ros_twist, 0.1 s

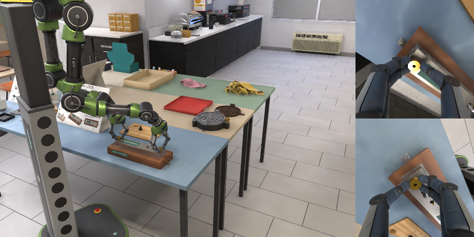R 383 -334 92, 0 0 -100, -99 11 0, 16, tips 0 -18 145, 12 15 146, -12 15 146. L 271 -79 90, 0 1 -100, 86 -51 -1, 16, tips 0 18 145, 12 -16 146, -12 -15 146. Base. Camera -406 -1579 902, 54 74 -40, 80 -60 -2

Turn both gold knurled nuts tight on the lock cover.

right_twist: {linear: {x: 0.000, y: 0.003, z: -0.005}, angular: {x: 0.08, y: 0.02, z: 1.49}}
right_gripper: {position: 0.021}
right_thumb: {thumb_x: 0.000, thumb_y: -0.015, thumb_z: 0.000}
right_index: {index_x: 0.000, index_y: 0.017, index_z: 0.002}
right_middle: {middle_x: 0.000, middle_y: 0.016, middle_z: 0.002}
left_twist: {linear: {x: 0.000, y: 0.010, z: 0.005}, angular: {x: -0.01, y: -0.03, z: 1.40}}
left_gripper: {position: 0.021}
left_thumb: {thumb_x: 0.000, thumb_y: 0.015, thumb_z: 0.003}
left_index: {index_x: 0.000, index_y: -0.016, index_z: 0.001}
left_middle: {middle_x: 0.000, middle_y: -0.015, middle_z: 0.003}
cmd_vel: {linear: {x: 0.000, y: 0.000}, angular: {z: 0.00}}
